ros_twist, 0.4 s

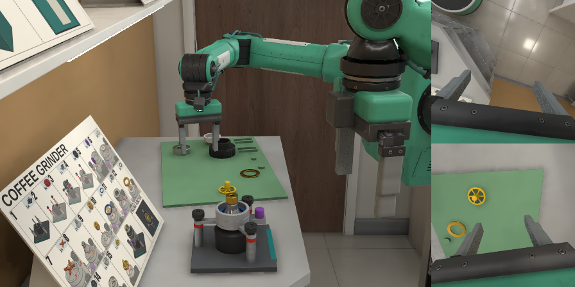R 562 -141 1004, 1 0 -100, 99 11 1, 73. L 430 558 1201, 0 0 -100, 0 100 0, 110. Camera 674 1087 1457, -12 -93 -34, -99 13 -3

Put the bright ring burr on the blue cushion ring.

right_twist: {linear: {x: 0.033, y: -0.286, z: -0.043}, angular: {x: -0.02, y: 0.00, z: 0.09}}
right_gripper: {position: 0.073}
left_twist: {linear: {x: 0.000, y: 0.000, z: 0.000}, angular: {x: 0.00, y: 0.00, z: 0.00}}
left_gripper: {position: 0.110}
